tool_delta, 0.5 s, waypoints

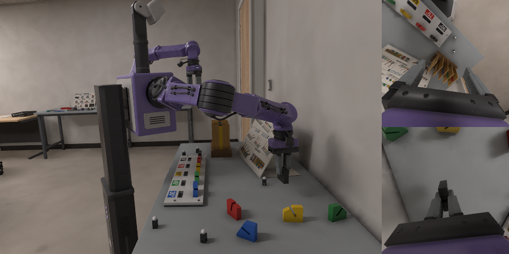R 324 360 926, 1 100 0, -100 1 -10, 18. L 16 64 1490, 0 100 0, -44 0 90, 94. Base. Camera 472, -1 19 98, 100 5 0

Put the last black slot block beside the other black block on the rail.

R364584460500499404482 L500501500500500500500 B500500500
